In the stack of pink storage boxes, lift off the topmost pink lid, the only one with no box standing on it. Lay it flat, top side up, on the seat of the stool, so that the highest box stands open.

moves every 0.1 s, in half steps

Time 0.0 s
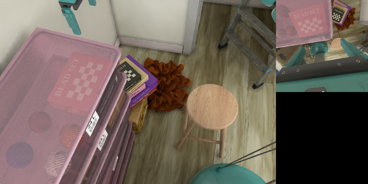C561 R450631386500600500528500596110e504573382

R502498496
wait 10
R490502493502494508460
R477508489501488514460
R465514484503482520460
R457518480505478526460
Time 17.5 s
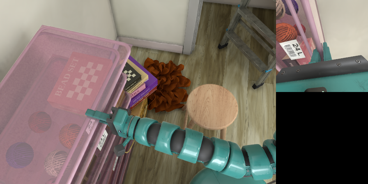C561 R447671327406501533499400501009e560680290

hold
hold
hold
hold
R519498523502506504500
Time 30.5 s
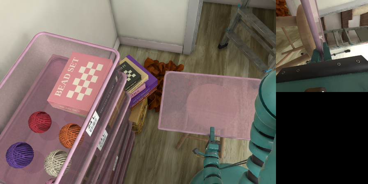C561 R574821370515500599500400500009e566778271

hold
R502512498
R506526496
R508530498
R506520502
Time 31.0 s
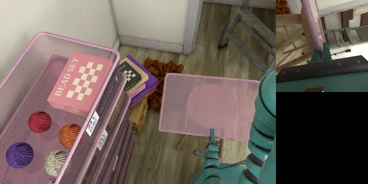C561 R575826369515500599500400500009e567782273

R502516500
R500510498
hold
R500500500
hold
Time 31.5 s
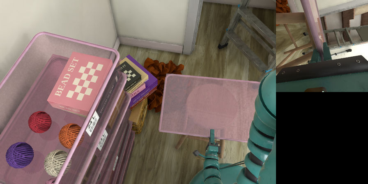C561 R575829370515499599500400499009e568784275

hold
hold
hold
R500500500498500500524
hold
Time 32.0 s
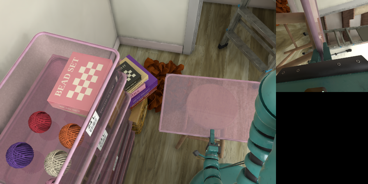C561 R575829370515500599500400500009e568783274

hold
hold
hold
hold
R500498496500500500522
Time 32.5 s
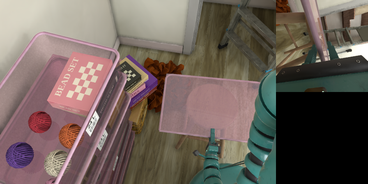C561 R575829370515500599500400500033e568783275

R497498476
R493500450500500500540
R488500423500500500540
R487498409502500500534
R485500411
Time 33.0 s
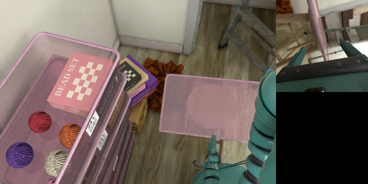C561 R573829354515500599500400500110e567780266

R488500423
R492498454
R497500482
hold
R500500500
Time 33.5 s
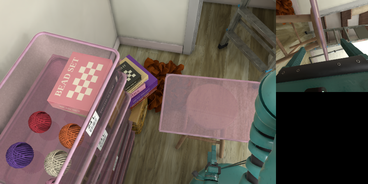C561 R571829344515500599500400500110e567778261

hold
hold
hold
R500500502
hold
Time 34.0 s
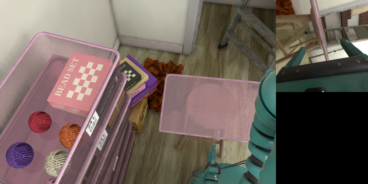C561 R571829344515500599500400500110e567778261

hold
hold
hold
hold
hold
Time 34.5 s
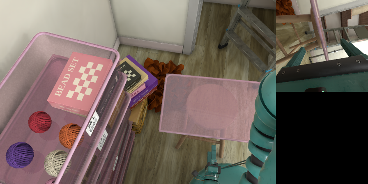C561 R571829344515500599500400500110e567778261

hold
hold
hold
hold
hold
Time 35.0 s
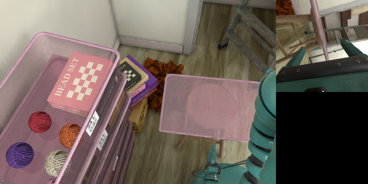C561 R571829344515500599500400500110e567778261

hold
hold
hold
hold
hold
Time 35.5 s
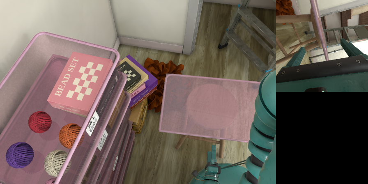C561 R571829344515500599500400500110e567778261

hold
hold
hold
hold
hold
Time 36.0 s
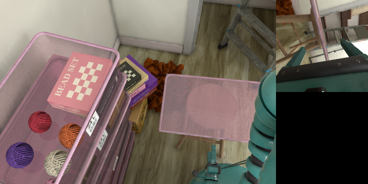C561 R571829344515500599500400500110e567778261

hold
hold
hold
hold
hold
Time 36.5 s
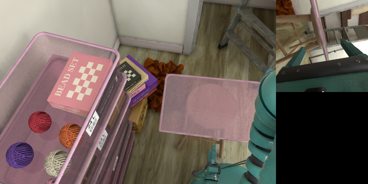C561 R571829344515500599500400500110e567778261

done
